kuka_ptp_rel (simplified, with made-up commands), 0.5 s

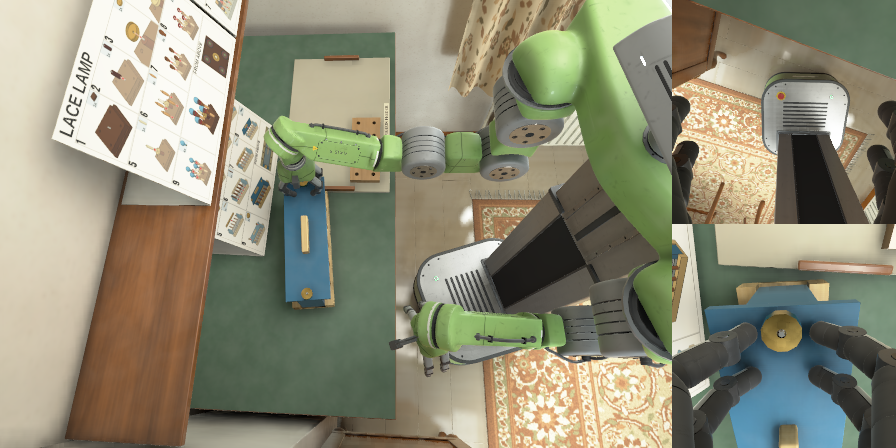R joints 19 0 77 33 127 140 -58, 552 -348 156, 1 0 -100, -97 24 0, 36, tips 18 -26 147, 18 26 146, -18 26 147, -18 -26 147. L joints -16 -55 95 81 104 165 -150, 374 120 178, 1 0 -100, 0 -100 0, 126, tips 18 74 147, 18 -74 147, -18 -74 147, -18 74 147. Torso joints 750. Base. Camera 514 168 1213, -2 -34 -94, -96 27 -8

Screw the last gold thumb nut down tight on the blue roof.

R: PTP_REL {A1 0.03, A2 -2.25, A3 2.85, A4 -1.68, A5 1.58, A6 -2.38, A7 -15.73}
R: GRIP(35.7)
L: PTP_REL {A1 0.00, A2 0.10, A3 -0.01, A4 -0.10, A5 0.00, A6 0.00, A7 0.00}
